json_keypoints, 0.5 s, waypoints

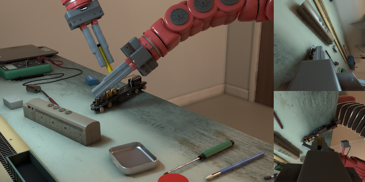R 592 -255 946, -21 39 -90, -95 15 29, 10. L 654 -185 899, 79 -22 -57, 43 -45 78, 0. Camera 991 447 1140, -54 -78 -32, -82 58 -3
{"right": {"points": [616.8, -301.7, 1053.5, 605.9, -257.2, 941.6, 577.6, -252.7, 950.1]}, "left": {"points": [558.9, -158.5, 967.5, 658.2, -189.8, 906.9, 649.5, -180.8, 891.3]}}

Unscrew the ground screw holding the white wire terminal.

{"right": {"points": [617.7, -303.6, 1054.7, 601.6, -260.2, 943.5, 583.7, -253.3, 950.7]}, "left": {"points": [559.3, -158.3, 966.5, 658.3, -189.6, 905.6, 649.6, -180.6, 890.0]}}
